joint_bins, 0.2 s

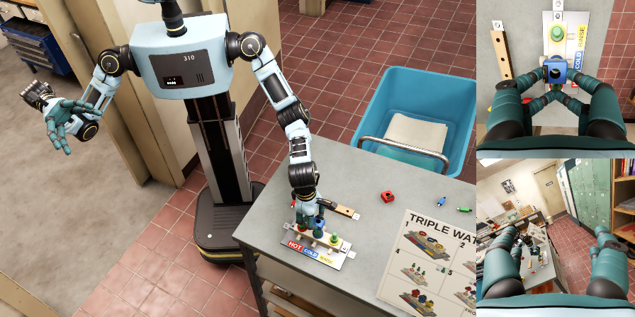R joints 25 38 20 128 -90 71 -82, 474 -214 1408, 65 75 -7, 69 -63 -35, 112, tips 19 -66 131, 19 66 131, -19 66 131, -19 -66 131. L joints 32 27 -8 77 21 -105 149, 534 389 993, 4 11 -99, 87 -50 -2, 26, tips 19 20 129, 19 -22 131, -19 -5 125, -19 4 125. Torso joints 849. Base. Camera 1210 337 2080, -65 -13 -75, -3 99 -15

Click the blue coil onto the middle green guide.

128 128 128 128 128 128 128 255 128 128 128 128 128 128 128 128 128 128 128 128 126 127 128 125 127 133 128 25 128 128 128 128 128 128 128 128 128 128 128 128 128 128 128 128
